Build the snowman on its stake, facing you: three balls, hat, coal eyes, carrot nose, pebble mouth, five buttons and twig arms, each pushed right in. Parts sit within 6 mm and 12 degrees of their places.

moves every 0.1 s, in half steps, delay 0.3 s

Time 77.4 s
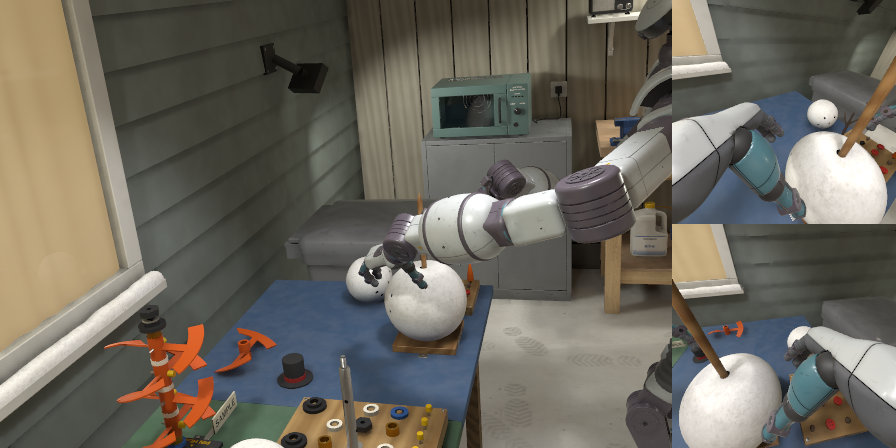C519 R558681707465584459426502567112t522492653i530624655m506624654e679685778 L519681658532584544583498444112t521508653i530376655m506376655e604603545

R500500492 L500500492 B501498498
R500498492 L500500492 B501498499
R500500494500498500500
L500500497
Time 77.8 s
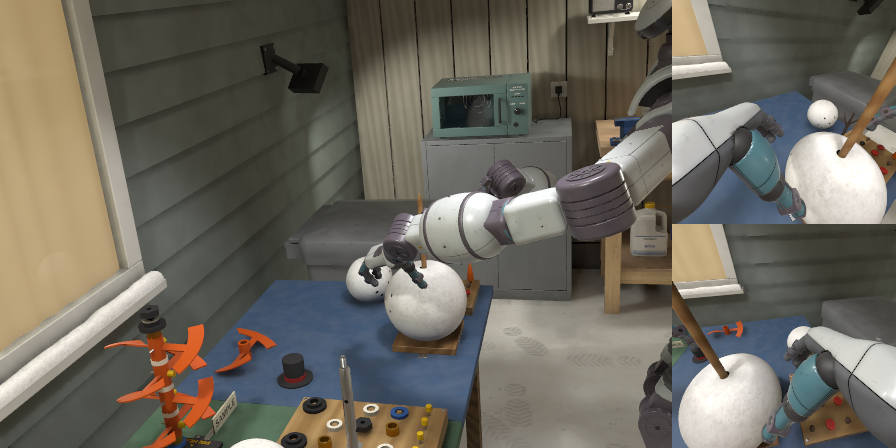C519 R558681708465584459426502567112t522492653i530624655m506624654e679685778 L520680659532584544583498444112t521508653i530376655m506376655e604603547

hold
hold
R511530488500514500500 L488532510500512500500
R522562477500528500500 L474564519500526500500
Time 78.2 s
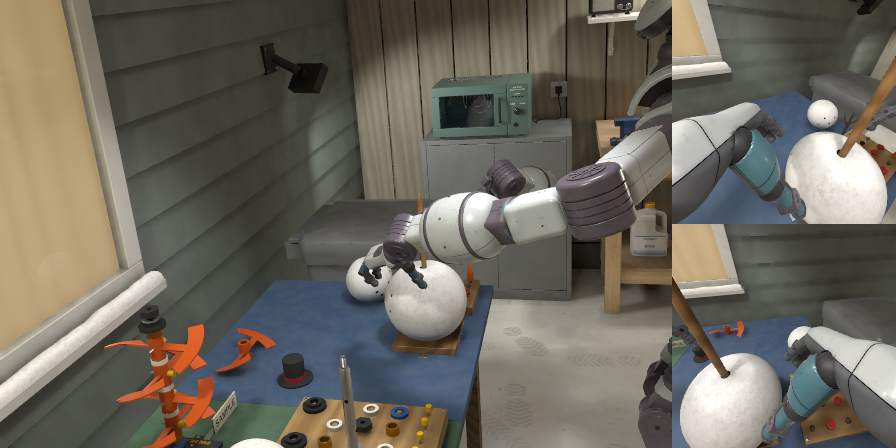C519 R558681708465584458426502567112t522492653i530624655m506624654e679685778 L519681659532584544583498444112t521508653i530376655m506376655e604603547

R529586467500534500500e535548437 L470588526500534500500
R523580470500534500500e532540440 L468580528500534500500
R523578470500534500500e528536436 L474576530500534500500
R525580468500534500500e526534429 L481578534500534500500
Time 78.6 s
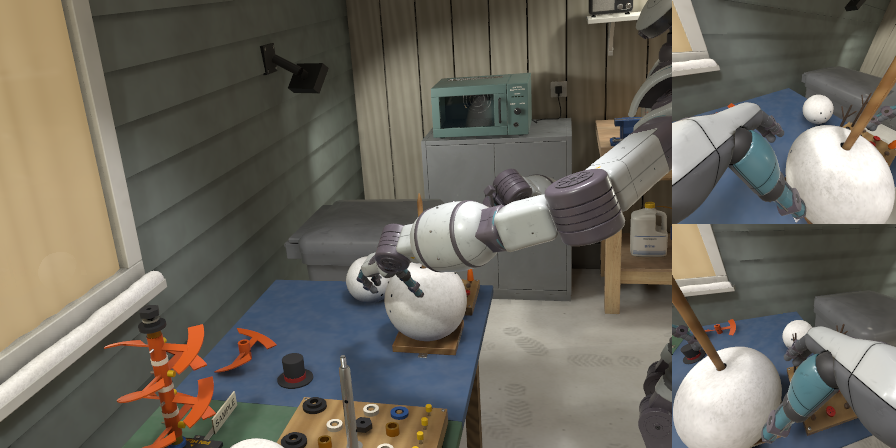C519 R561691704459584464436503577112t522492653i530624655m506624654e684691771 L516691661538584539574498432112t521508653i530376655m506376655e597610555

R522576465501534501500e521530426 L483576536499532501500
R516570463503534500500e513524422 L484570537499532501500
R509560462501534499500e505518419 L488560536499532501500
R505550460500534500500e495512421 L493550537500534500500
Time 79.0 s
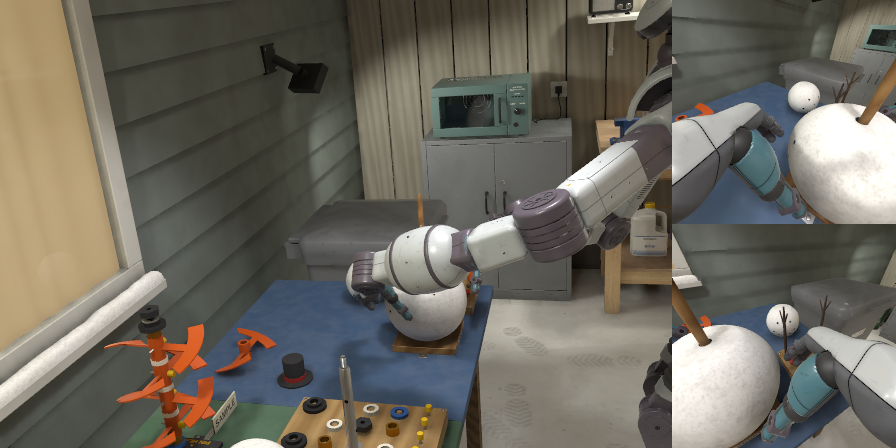C519 R565706698452583474456503590112t522492653i530624655m506624654e689698757 L512706668547584529556498417112t521508653i530376655m506376655e587623572

R502538460500534500500e477500434 L494536538499534501500
R502532460500532500500e465490447 L500532541497534500500
R499524463500532500500e453482453 L501526540497532500500
R498520465501534499500e449480455 L503520538497532500500
